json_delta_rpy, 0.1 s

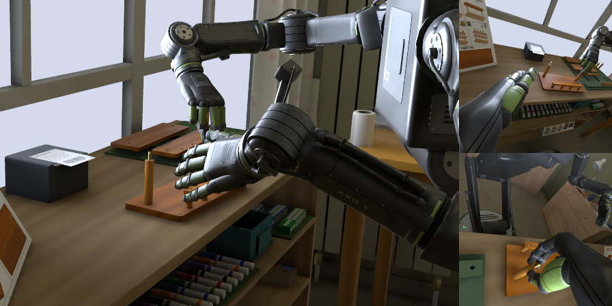R 414 -261 97, -4 4 -100, -54 84 6, 7, tips 15 36 124, 24 59 125, 7 57 125, -10 40 62, -21 39 57. L 337 202 158, -34 -74 -58, -93 37 7, 29, tips 56 -104 74, 27 -143 97, 4 -153 102, -18 -145 97, -39 -122 87. Base. Camera 371 1247 469, 0 -97 -26, -100 -1 6

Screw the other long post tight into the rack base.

{"right": {"position": {"x": -1.2, "y": -0.5, "z": -0.2}, "rotation": {"roll": -0.1, "pitch": 0.0, "yaw": -12.4}, "grip": 0.00, "ring": {"ring_x": 0.0, "ring_y": -0.1, "ring_z": -1.4}}, "left": {"position": {"x": -0.4, "y": -0.5, "z": 0.3}}}
